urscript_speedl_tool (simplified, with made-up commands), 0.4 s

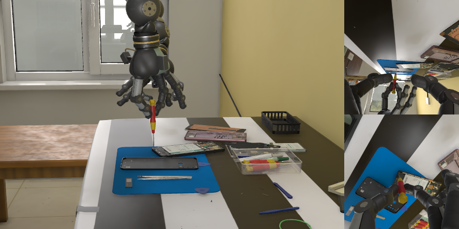R -45 251 1145, 8 99 7, 70 -10 71, 5, tips 0 -13 144, 23 78 145, 0 10 146, -23 78 145. L -35 265 1324, 4 70 -71, 100 0 6, 29, tips 0 25 129, 23 -102 129, 0 -22 131, -23 -103 129. Base. Camera 1051, 0 22 97, 100 0 0

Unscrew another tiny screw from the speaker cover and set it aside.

right: speedl(in_tool([-0.001, 0.001, 0.002, -0.01, 0.05, -0.52]), a=5)
right: rq_move(255)
right: set_thumb([0.000, 0.000, 0.000])
right: set_index([0.000, 0.000, 0.000])
right: set_middle([0.000, 0.000, 0.000])
right: set_ring([0.000, 0.000, 0.000])
left: speedl(in_tool([0.000, 0.000, 0.000, 0.00, 0.00, 0.00]), a=5)
left: rq_move(196)
left: set_thumb([0.000, 0.000, 0.000])
left: set_index([0.000, 0.000, 0.000])
left: set_middle([0.000, 0.000, 0.000])
left: set_ring([0.000, 0.000, 0.000])
set_base([0.000, 0.000, 0.000])
